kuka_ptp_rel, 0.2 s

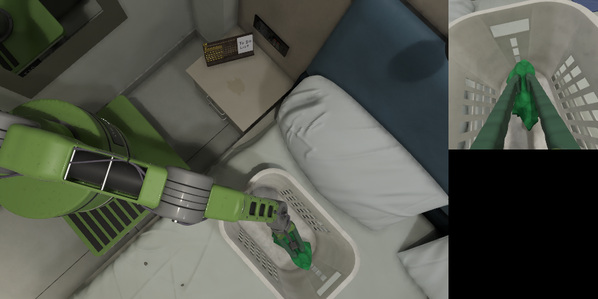R joints 58 85 62 -95 24 -56, 396 -776 667, -7 -66 -75, -100 10 0, 13. Torso joints 23. Camera 374 -401 1798, 7 9 -99, 74 -68 -1

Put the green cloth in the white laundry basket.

PTP_REL {A1 0.33, A2 6.93, A3 -8.74, A4 3.78, A5 -0.29, A6 -4.43}
GRIP(8.1)
